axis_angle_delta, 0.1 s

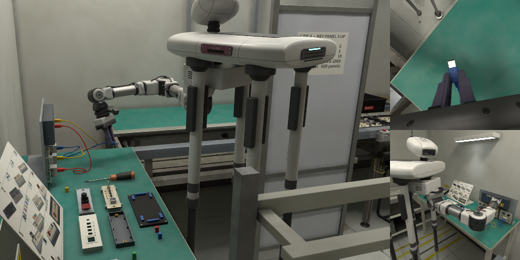R 609 186 90, -29 -13 -95, -41 91 0, 14. Base. Camera -837 1259 677, 63 -72 -28, -75 -66 3

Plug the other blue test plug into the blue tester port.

position: -2.0 1.9 2.5; rotation: 0.00 0.00 -1.00 18.6; gripper: 0.0
base: 0.0 0.0 0.0
